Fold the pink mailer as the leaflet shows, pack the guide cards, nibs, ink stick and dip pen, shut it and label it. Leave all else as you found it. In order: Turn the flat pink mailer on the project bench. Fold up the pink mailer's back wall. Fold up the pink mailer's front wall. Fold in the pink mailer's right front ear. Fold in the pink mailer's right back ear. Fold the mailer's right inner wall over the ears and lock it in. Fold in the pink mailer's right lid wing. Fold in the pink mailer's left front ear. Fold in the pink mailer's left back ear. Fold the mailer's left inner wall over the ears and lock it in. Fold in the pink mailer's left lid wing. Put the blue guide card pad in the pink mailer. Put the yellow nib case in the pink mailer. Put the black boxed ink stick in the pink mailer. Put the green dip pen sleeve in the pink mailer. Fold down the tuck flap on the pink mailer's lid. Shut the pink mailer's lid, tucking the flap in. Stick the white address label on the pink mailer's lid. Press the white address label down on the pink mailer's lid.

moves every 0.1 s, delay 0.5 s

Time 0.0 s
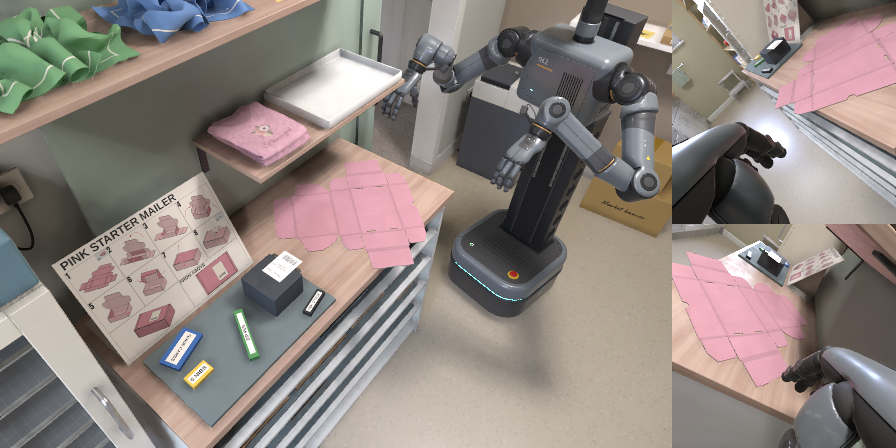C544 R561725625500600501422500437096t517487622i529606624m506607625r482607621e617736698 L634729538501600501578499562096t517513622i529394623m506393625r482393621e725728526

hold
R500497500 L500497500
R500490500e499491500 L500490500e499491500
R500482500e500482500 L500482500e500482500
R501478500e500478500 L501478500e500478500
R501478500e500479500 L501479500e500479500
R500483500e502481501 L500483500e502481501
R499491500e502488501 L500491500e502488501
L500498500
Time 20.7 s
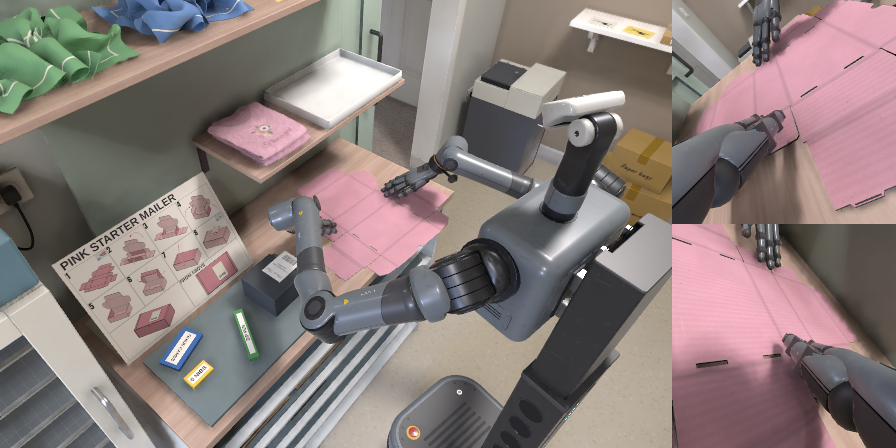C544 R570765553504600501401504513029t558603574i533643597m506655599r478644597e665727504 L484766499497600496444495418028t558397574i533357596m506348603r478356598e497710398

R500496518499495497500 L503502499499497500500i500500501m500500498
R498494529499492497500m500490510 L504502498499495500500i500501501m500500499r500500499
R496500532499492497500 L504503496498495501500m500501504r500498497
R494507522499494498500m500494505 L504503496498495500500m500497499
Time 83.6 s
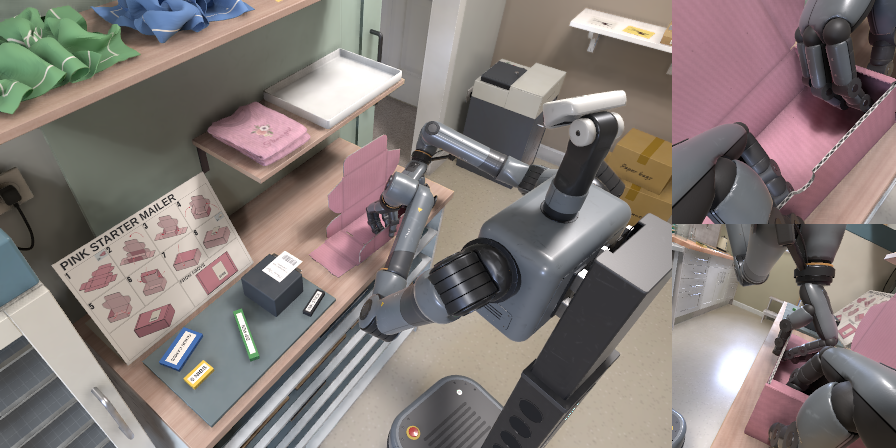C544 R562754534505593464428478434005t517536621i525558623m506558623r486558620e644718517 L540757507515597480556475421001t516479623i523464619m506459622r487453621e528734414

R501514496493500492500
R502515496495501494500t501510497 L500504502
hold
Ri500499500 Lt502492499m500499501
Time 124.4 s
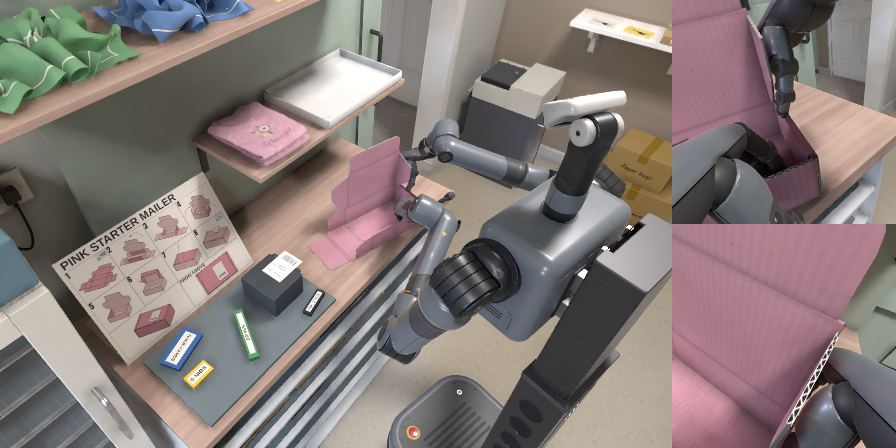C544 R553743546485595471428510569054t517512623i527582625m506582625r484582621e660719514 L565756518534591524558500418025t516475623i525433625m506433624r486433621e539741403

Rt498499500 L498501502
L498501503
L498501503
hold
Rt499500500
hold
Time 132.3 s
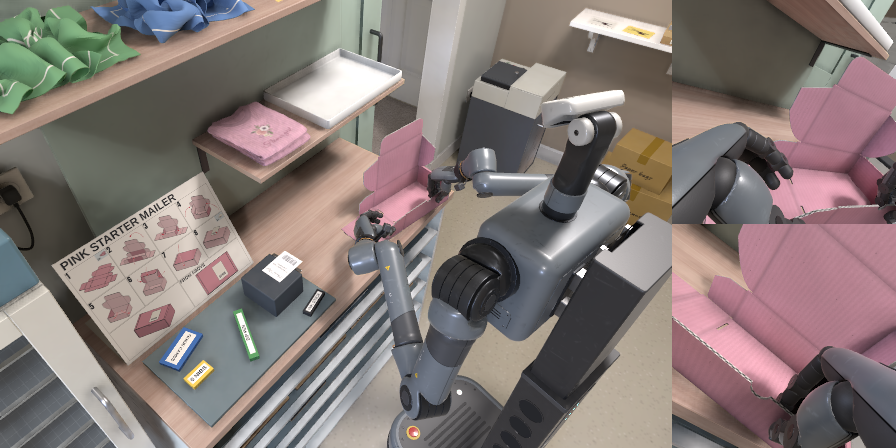C544 R583751540497600502430496571000t517539623i524552625m506552624r487551621e690709504 L538744500569544558564500423039t516481623i526425625m506425624r485425621e549742370

hold
L500501501
hold
L501501502
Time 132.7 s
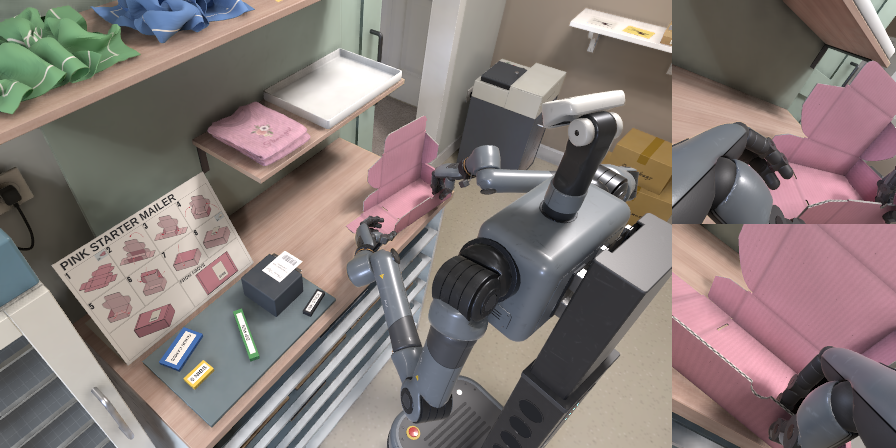C544 R585751543497600503429496571000t517539623i524552625m506552624r487551621e692707504 L539749500572534560564500423039t516481623i526425625m506425624r485425621e549742368

hold
hold
Ri499483492m500493497r500494497
hold
hold
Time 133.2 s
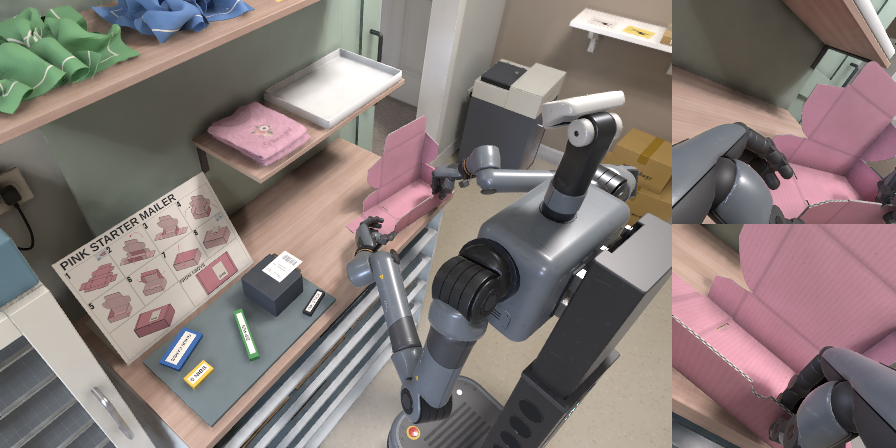C544 R585751543497600503429496571000t517539623i524552625m506552624r487551621e693707504 L539749500572534561564500423039t516481623i526425625m506425624r485425621e549742368

R502507501 L515507516500499500500
R502508501 L526513532
L514509540e500506534
L495503541e480501534
L492501541e477499535
R501508501 L502501541t501500500e480498534
L517500535e491498528
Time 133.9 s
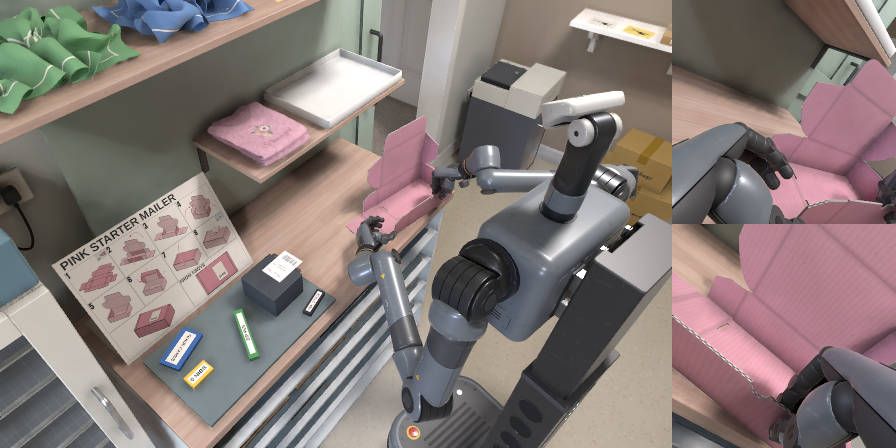C544 R585751543497600503429496571000t517539623i524552624m506552624r487551621e693707504 L541751503572534561565500424039t516481623i526425625m506425624r485425621e551743371

L528500526e503500520
L531500515t501498500e513502511
L528501506e520504504
L517501502e516503501
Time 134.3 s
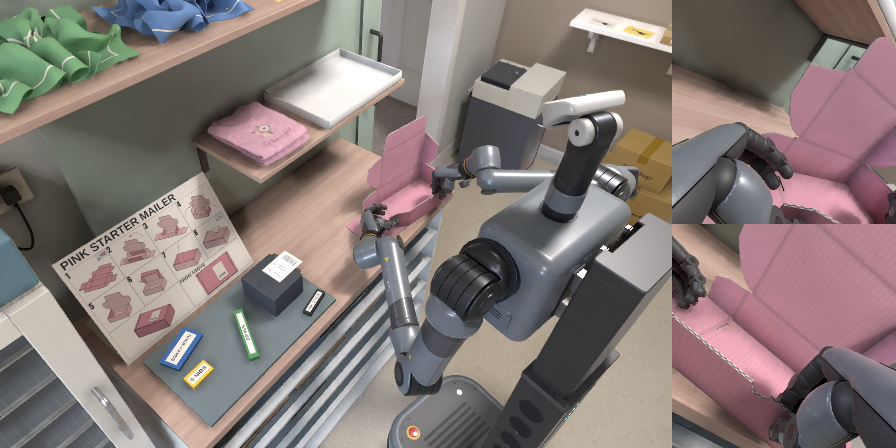C544 R585751543497600503429495571000t517539623i524552624m506552624r487551621e693707504 L543753518572534561565501424040t516482623i526425625m506425624r485425621e546744386

L503501499e504501498
L481500490t500503500e484498488
Rt503529486 L461498479e466493477
L452497473e457488471
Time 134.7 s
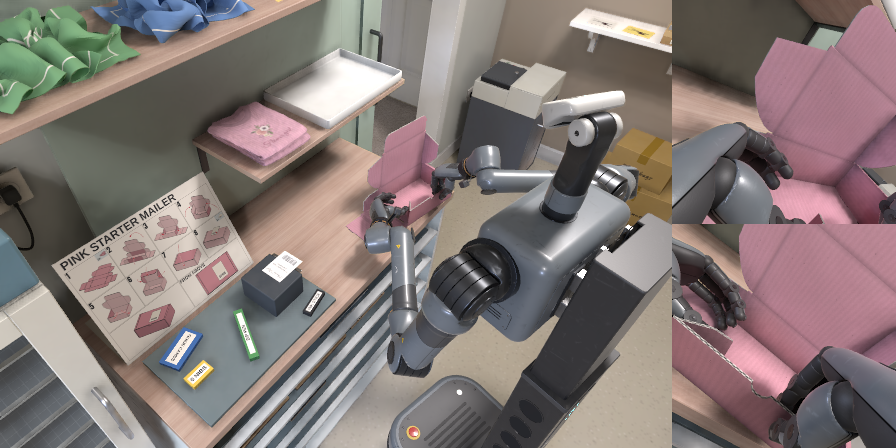C544 R585751543497600503429496571000t517539623i524552624m506552624r487551621e693707504 L552753531572534561565501424039t517481623i526425625m506425624r485425621e545744395

L452497473e455484472
L450497481e453479479
L450498494e452474492
L454499516e457474515
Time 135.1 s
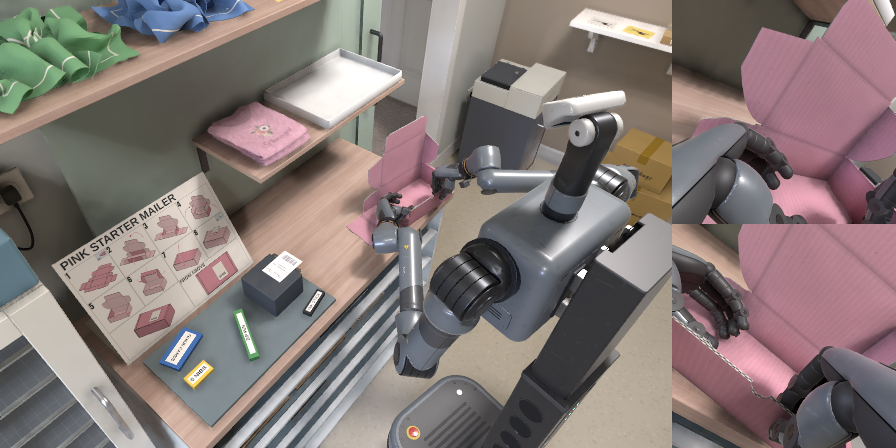C544 R585751543496600503429495571000t517539623i524552624m506552624r487551621e693707504 L553753530572534561565501424038t517480623i526425625m506425624r485425621e546744393

L461501535
L465501545
L472502546
L498504542
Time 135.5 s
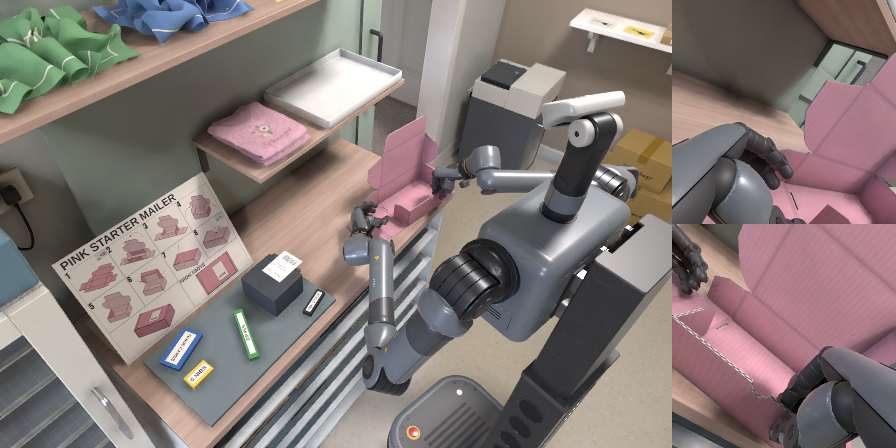C544 R585751543497600503429495571000t517539623i524552624m506552624r487551621e693707504 L533751518571534561565501424040t517482623i526425625m506425624r485425621e527737382

L526507534
L538506510
L538504487
L537503485
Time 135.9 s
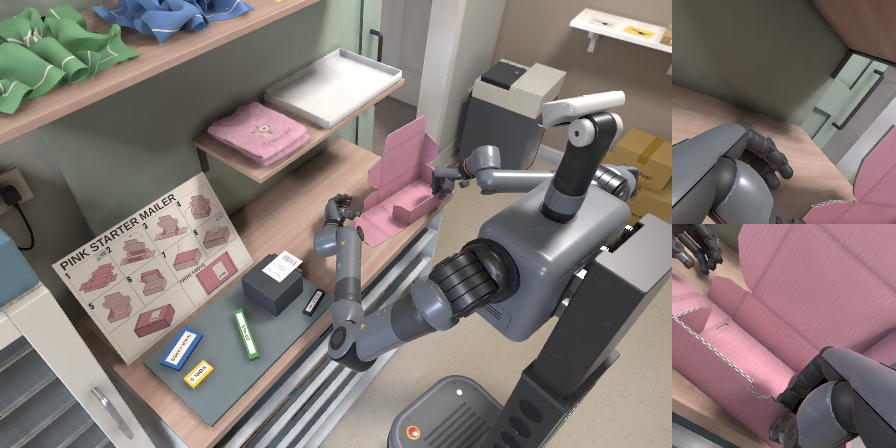C544 R585751543497600503429495571000t517539623i524552624m506552624r487551621e693707504 L514751529572533561565501424040t517482623i526425625m506425624r485425621e510726394

L538501499
L533501517
L525501529t499502501
L514501533
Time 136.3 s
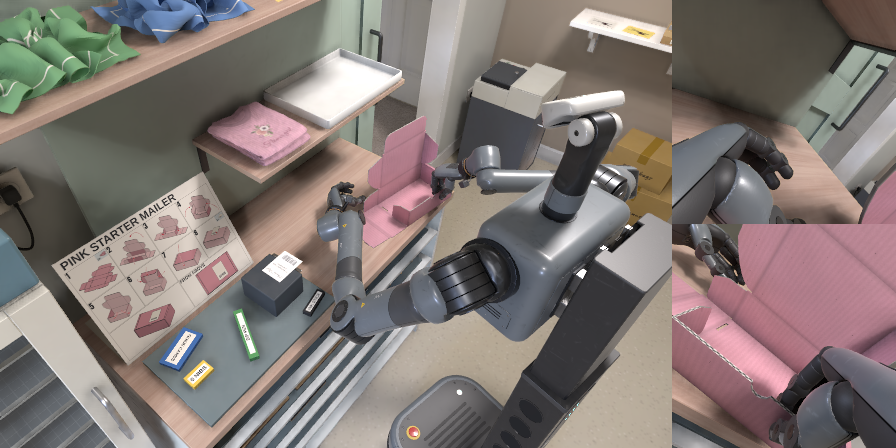C544 R585751543497600503429496571000t517539623i524552624m506552624r487551621e693707504 L520753542572534561564501424040t517482623i526425625m506425624r485425621e514728406

L507501530t500501501
L502501519
L500500504
L494500481t501497500
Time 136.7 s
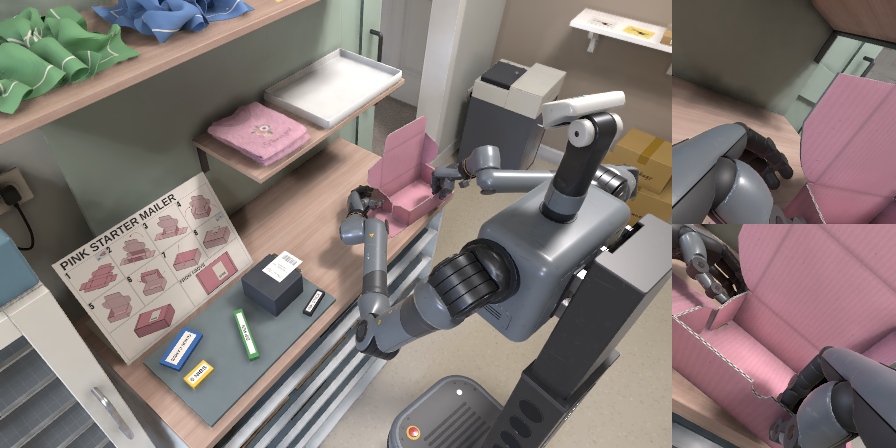C544 R585751543497600503429496571000t517539623i524552624m506552624r487551621e692707504 L535753541571534561565501424039t517480623i526425625m506425625r485425621e527737404

L487500463t501496499
L479499457
L473496459500500500500t500499499
L469496462500500501500
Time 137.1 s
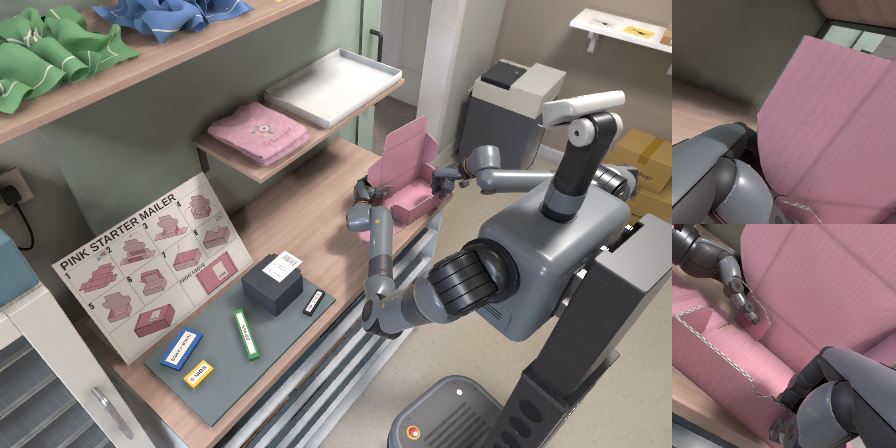C544 R585751543497600503429495571000t517539623i524552624m506552624r487550621e692707504 L538753552572534561565500424043t516485624i526425625m506425625r485425621e530734415

L468496463499501503500t500501500
Rt504528487m500494498 L478495461498503507500
L490494458497504512500
L497494457497504516500
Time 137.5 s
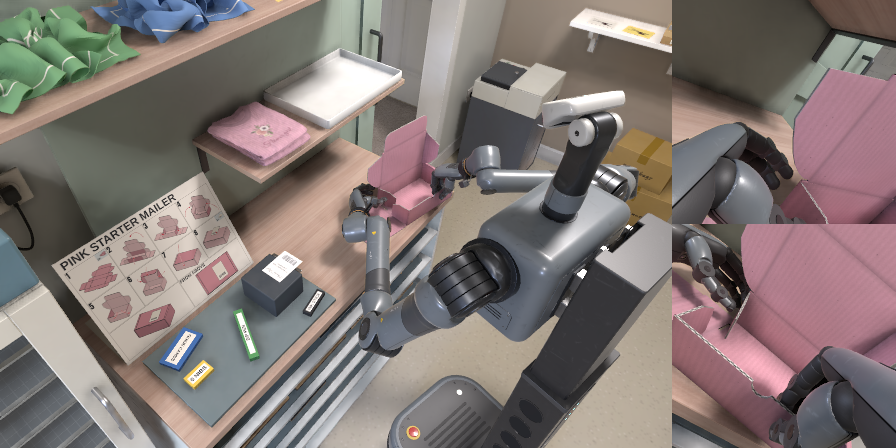C544 R585751543497600503430495571000t517539623i524552624m506552624r487550621e692707504 L535753541571534561565501424040t517481624i526425625m506425624r485425621e527737402

L498495460497505516500e488480462
L491502463495504515500e485476467
L485507467493503513500
L489505481496502508500
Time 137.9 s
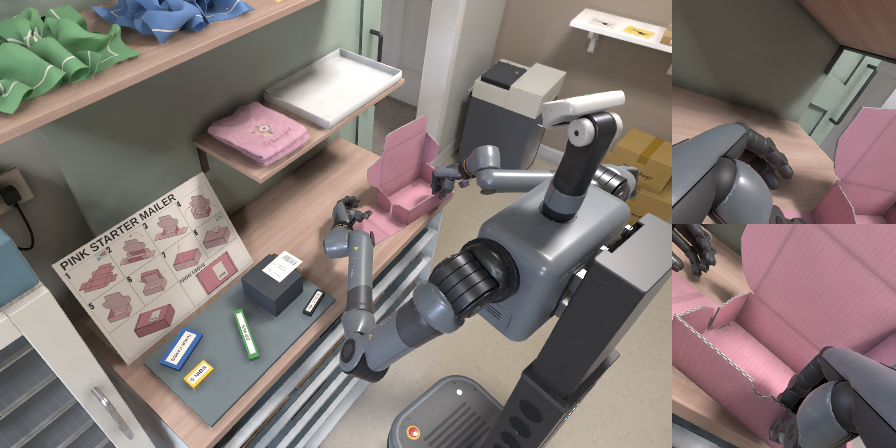C544 R585751543497600503430496571000t517539623i524552624m506552624r487550621e692707504 L521750521570539560564503423040t517481623i526425625m506425624r485425621e516731385

L496502495
hold
L500501502499500500500
hold
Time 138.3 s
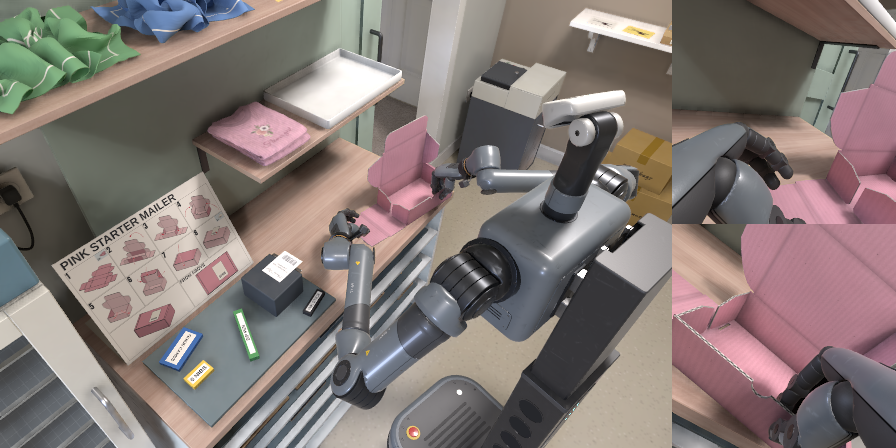C544 R585751543497600503430495571000t517539623i524552624m506552625r487550621e692707504 L519749502561558553558513419040t517481623i526425625m506425624r485425621e512723368

hold
hold
hold
L501500502
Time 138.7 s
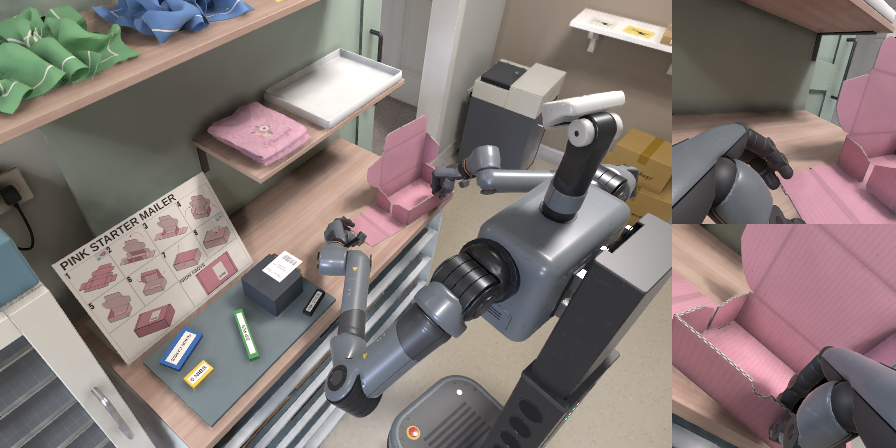C544 R585751543497600503430495571000t517539623i524552624m506552625r487550621e692707504 L516751497558564550556514418040t517481623i526425625m506425625r485425621e510719363

hold
Ri499482491m500494497r500495498 L500500502
hold
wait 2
R505502503495500504500 L501506502503500496500t500495500i500505500m500505500r500505500
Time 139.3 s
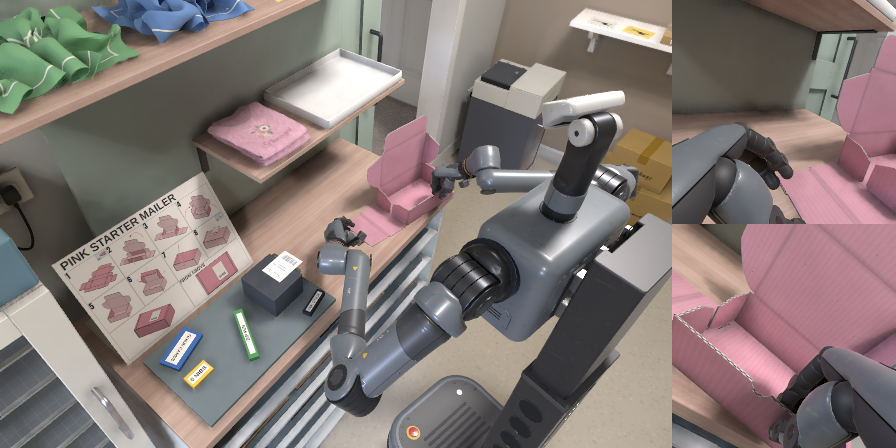C544 R585751543497600503430495571000t517539623i524552624m506552625r487550621e692707504 L516751497558564550556513418040t517481623i526425625m506425624r485425621e510720364

R508497506491501508500 L501512504506501492500
R509491507490501511500 L502513504507501491500t500499500i500501500m500501500
R508488506491500511500 L501512503507501492500t500493499i500503499m500501499
R504492503494500507500 L500508501504500495500t500499500i500501500m500501500
Lt500496500i500503500m500502500
R500499500 L499501500500500500500t501490498i499507499m500504499
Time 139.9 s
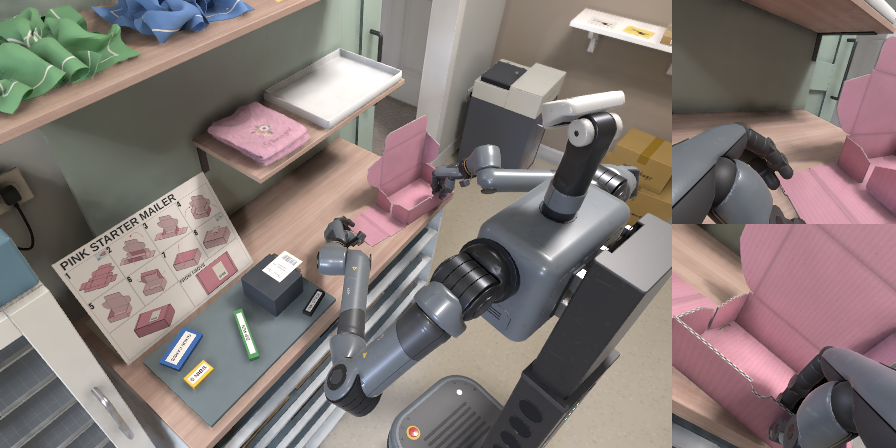C544 R585751543496600502429496571000t517539623i524552624m506552625r487550621e694706503 L516751497559563550556514418040t517481623i526425625m506425624r485425621e510720364

Lt500499500i500501500m500501500
L500500500t500504501i500498501m500499501
Li500496501
Lm500499500
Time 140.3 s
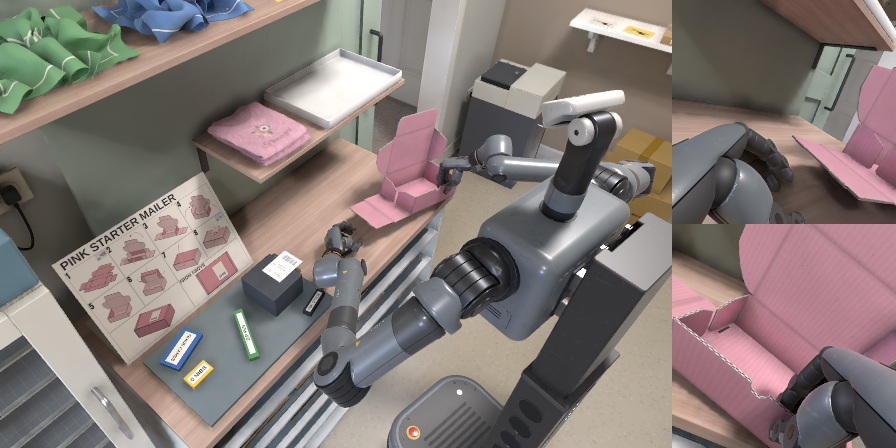C544 R588747545481597488430496572000t517539623i524552624m506552625r487550621e699701501 L517756499566550556556515419028t517475623i526430624m506429624r485429621e505715366

L500499499
hold
L500500499
hold
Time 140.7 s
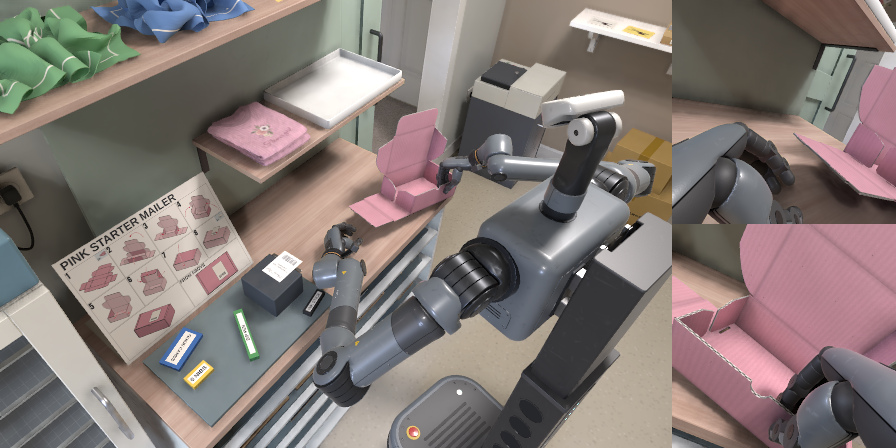C544 R588747545481597487430496572000t517539623i524552624m506552624r487550621e699701501 L516756499566550556557515419024t517472623i525432624m506431624r485429621e505714366

hold
L506500505501500500500
L512500510501501501500
L514501511501501501500
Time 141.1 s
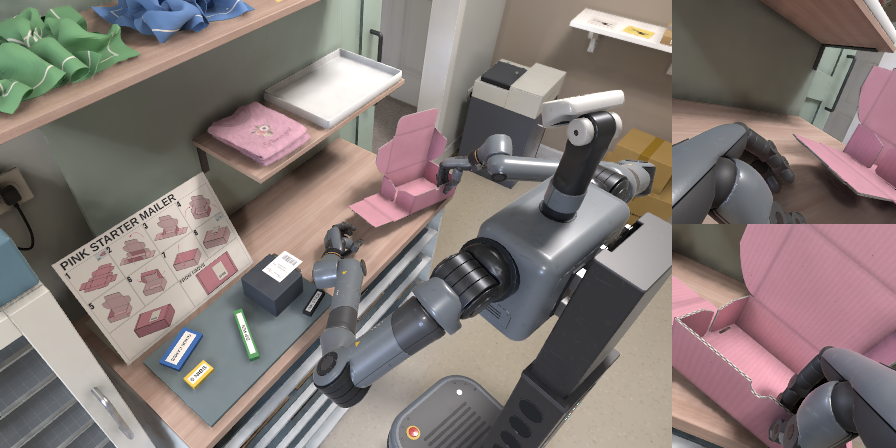C544 R588747545481597487430496572000t517539623i524552624m506552624r487550621e699701501 L516756499566550556557515419029t517476624i526430625m506430624r485429621e505714366

R500501500 L514500511502501502500
R498504498503500497500 L514495510505504506500
R495506496506500494500 L513490509507508510500
R494508495506500493500 L511488509508509512500
R494509495506500493500 L511487509509509512500
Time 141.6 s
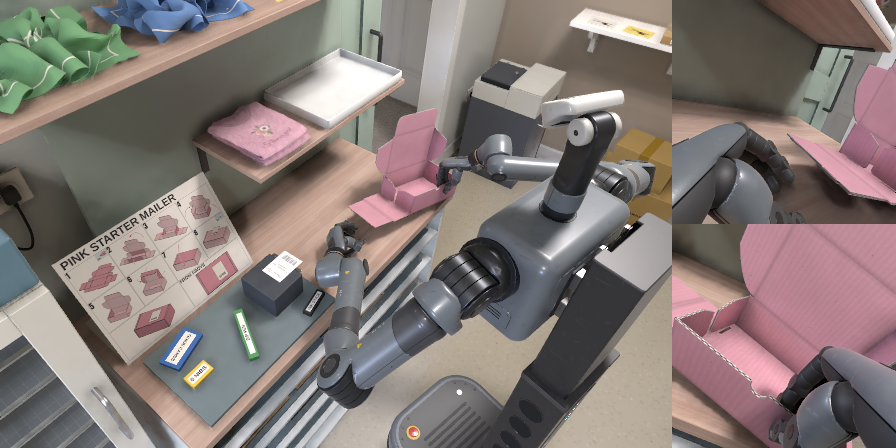C544 R588747545481597487430496572000t517539623i524552624m506552624r487550621e699701501 L519756501566550556556516419029t517476624i526430625m506430624r485429621e507718367

R495509496506500492500 L512486508509509511500
R495510496505500493500 L510486508508508511500
R497508498503500496500 L505492505505505507500
R499506498
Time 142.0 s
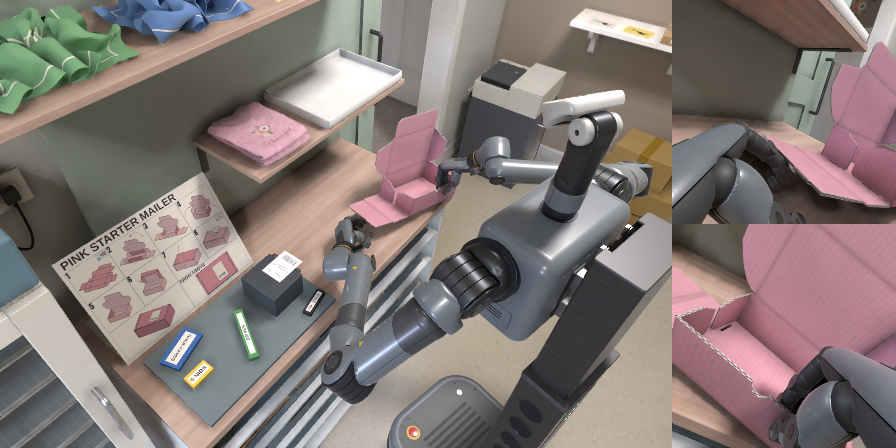C544 R588748545484598491430495572000t517539623i524552624m506552625r487550621e698703501 L524755505566552555551524417029t517476624i526430625m506430624r485429621e507719371

hold
hold
L500500501
Li500499500
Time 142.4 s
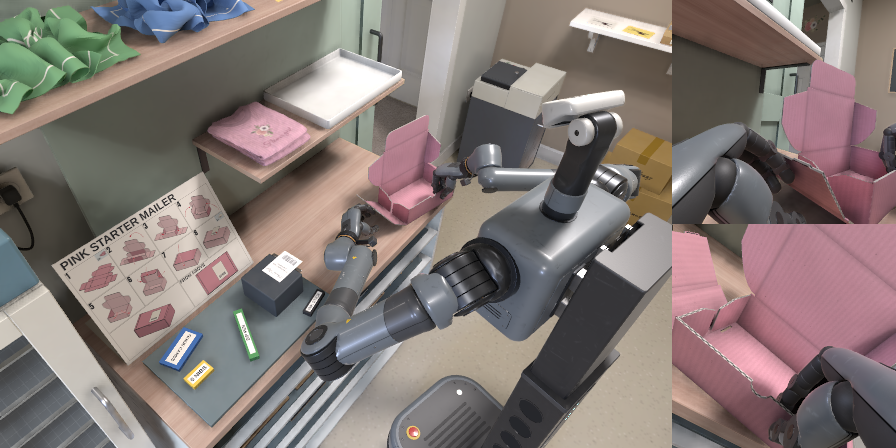C544 R586751543496600502430496571000t517538623i524552624m506551624r487550621e693706504 L529748509562557553531545416029t517476624i526430625m506430624r485429621e497709378

hold
Le502503500
Le504506499
Le504507498
Le504507499
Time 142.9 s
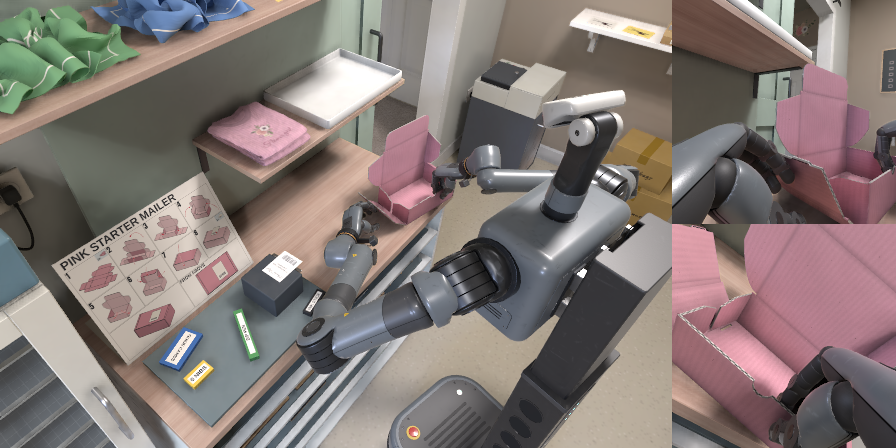C544 R586751543497600503430496571000t517538623i524552624m506551624r487550621e693707504 L530748509562557553529546416029t517476624i526431625m506430624r485429621e496707379

Le505507499
Le505507499
Le505508499
Le505508499
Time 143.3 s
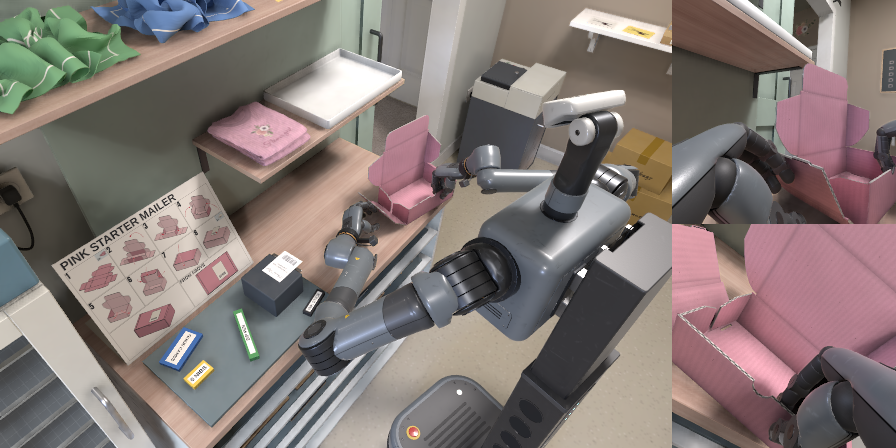C544 R586751543497600503430496571000t517538623i524552624m506551624r487550621e693707504 L530748509562558553529546416030t517476624i526430625m506430624r485429621e497708379

Le505508499
Le506508499
Le507509499
Le507509500
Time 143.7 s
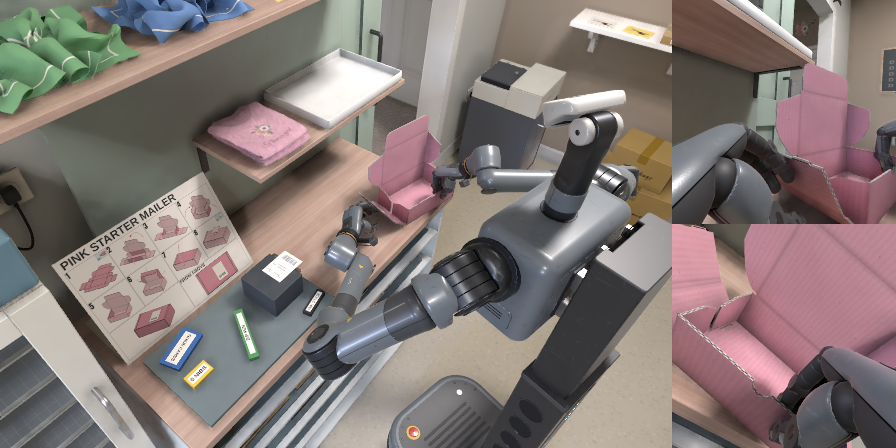C544 R586751543497600503430496571000t517538623i524552624m506551624r487550621e693707504 L530748509562558553529546416030t517476624i526430625m506430624r485429621e499711378

Le506508500
hold
Rm500496498
Li500499499
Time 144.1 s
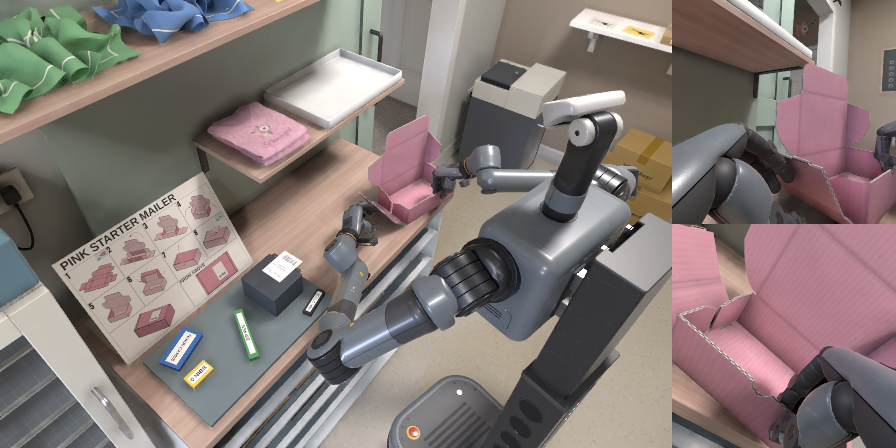C544 R586751543497600503430496571000t517538623i524552624m506551624r487550621e693707504 L530748509562558553529546416030t517476624i526430625m506430624r485429621e501715378

hold
Li500499500
L502498505503504503500
L507495511507509507500
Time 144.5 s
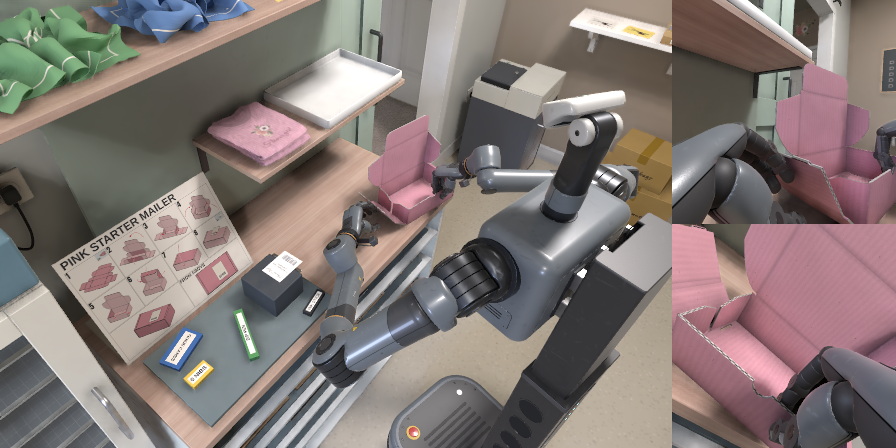C544 R586751543497600503430496571000t517538623i524552624m506552624r487550621e693707504 L530748509562557553529546416029t517476624i526430624m506430624r485429621e503718378

L511494516510511509500
L512495517510512509500
L512496516510512510500
L513497516511511510500e505505524
L514499515511511510500e507506524
L514500515510511510500
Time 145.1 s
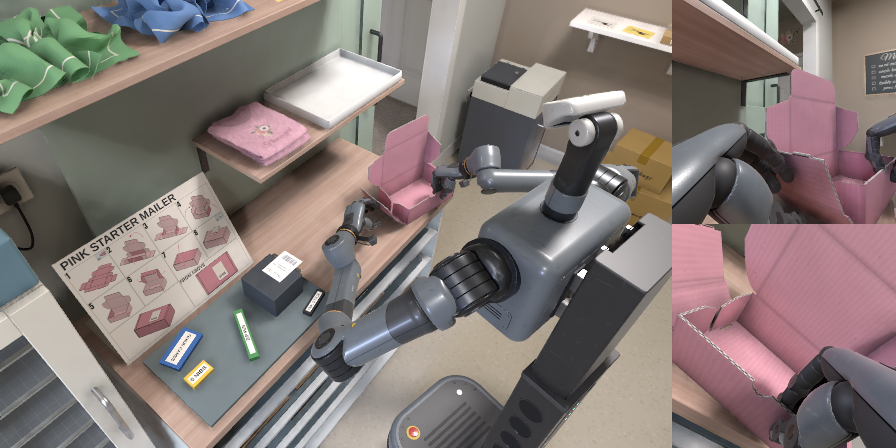C544 R586751543497600503430496571000t517538623i524552624m506552624r487550621e693707504 L532746512563558552518554418030t517476624i526430624m506430624r485429621e503718381

L514502515510511509500i500500501
L513503515511511509500
L511504514511510509500
L510505513511510509500
